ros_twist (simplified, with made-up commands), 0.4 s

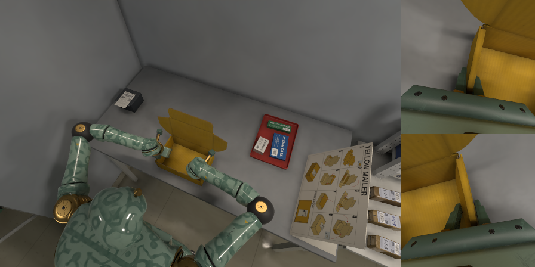R 559 -107 28, 39 0 -92, -1 -100 0, 31. L 561 130 28, 39 0 -92, 1 -100 0, 9. Base. Camera 213 -281 1029, 45 25 -86, 43 -90 -4

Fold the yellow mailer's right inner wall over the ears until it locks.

right_twist: {linear: {x: 0.000, y: -0.014, z: 0.000}, angular: {x: 0.00, y: 0.00, z: 0.00}}
right_gripper: {position: 0.012}
left_twist: {linear: {x: 0.000, y: 0.000, z: 0.000}, angular: {x: 0.00, y: 0.00, z: 0.00}}
left_gripper: {position: 0.004}
cmd_vel: {linear: {x: 0.000, y: 0.000}, angular: {z: 0.000}}
